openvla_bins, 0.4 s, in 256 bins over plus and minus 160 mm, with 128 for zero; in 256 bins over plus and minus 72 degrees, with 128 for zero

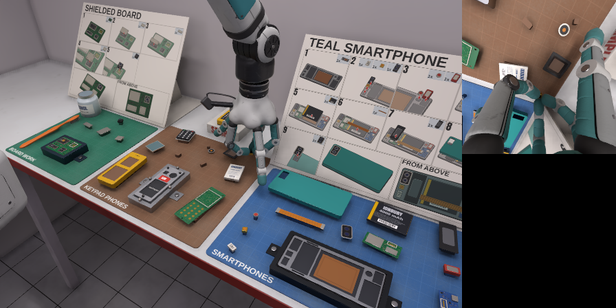R 44 -3 754, -1 82 58, 89 -26 38, 7, tips 0 -11 133, 103 -34 137, 7 9 133, -7 9 133, -104 -34 136. Camera 472, -1 -81 -58

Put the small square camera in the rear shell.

97 126 116 129 84 95 0 128 128 128 128 128 128 128 128 128 128 128 128 128 128 128
